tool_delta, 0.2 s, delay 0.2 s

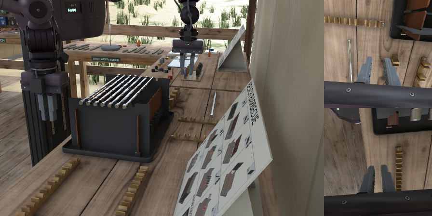R -300 315 787, 0 100 0, 98 0 -21, 12. L 100 276 1168, 0 100 0, -98 0 21, 22. Base. Camera 457, 1 34 94, 100 -2 0

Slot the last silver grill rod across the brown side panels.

R500500500 L412448520500500500500 B500500500
